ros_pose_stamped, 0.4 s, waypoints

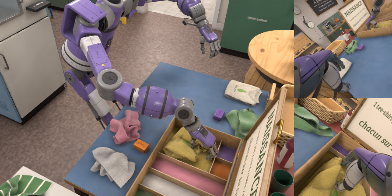R 671 -311 829, -6 0 -100, 100 0 -6, 56, tips 15 12 125, 21 80 125, 4 87 126, -12 81 122. L 521 199 960, 14 -8 -99, -86 49 -16, 46, tips 15 -16 124, 21 -77 126, 4 -78 125, -13 -78 122. Base. Camera 765 -1007 1699, -33 67 -66, 89 45 0
right_pose: {position: {x: 0.6708, y: -0.3109, z: 0.8286}, orientation: {x: -0.708, y: -0.705, z: 0.021, w: 0.021}}
right_gripper: {position: 0.0564}
right_thumb: {thumb_x: 0.0151, thumb_y: 0.0123, thumb_z: 0.1247}
right_index: {index_x: 0.0211, index_y: 0.0804, index_z: 0.1251}
right_middle: {middle_x: 0.0036, middle_y: 0.0871, middle_z: 0.1263}
right_ring: {ring_x: -0.0123, ring_y: 0.0810, ring_z: 0.1215}
left_pose: {position: {x: 0.5210, y: 0.1986, z: 0.9599}, orientation: {x: -0.500, y: 0.862, z: -0.072, w: 0.041}}
left_gripper: {position: 0.0465}
left_thumb: {thumb_x: 0.0149, thumb_y: -0.0161, thumb_z: 0.1244}
left_index: {index_x: 0.0212, index_y: -0.0773, index_z: 0.1256}
left_middle: {middle_x: 0.0041, middle_y: -0.0779, middle_z: 0.1254}
left_ring: {ring_x: -0.0127, ring_y: -0.0782, ring_z: 0.1216}
base: {forward: 0.0000, left: 0.0000, turn_left: 0.000}

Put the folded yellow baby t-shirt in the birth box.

right_pose: {position: {x: 0.6708, y: -0.3109, z: 0.8686}, orientation: {x: -0.707, y: -0.707, z: 0.019, w: 0.020}}
right_gripper: {position: 0.0552}
right_thumb: {thumb_x: 0.0150, thumb_y: 0.0128, thumb_z: 0.1237}
right_index: {index_x: 0.0211, index_y: 0.0812, index_z: 0.1253}
right_middle: {middle_x: 0.0037, middle_y: 0.0833, middle_z: 0.1258}
right_ring: {ring_x: -0.0124, ring_y: 0.0813, ring_z: 0.1215}
left_pose: {position: {x: 0.5202, y: 0.1986, z: 0.9590}, orientation: {x: -0.500, y: 0.862, z: -0.072, w: 0.041}}
left_gripper: {position: 0.0458}
left_thumb: {thumb_x: 0.0150, thumb_y: -0.0163, thumb_z: 0.1244}
left_index: {index_x: 0.0212, index_y: -0.0774, index_z: 0.1256}
left_middle: {middle_x: 0.0041, middle_y: -0.0773, middle_z: 0.1253}
left_ring: {ring_x: -0.0127, ring_y: -0.0769, ring_z: 0.1211}
base: {forward: 0.0003, left: 0.0004, turn_left: -0.001}
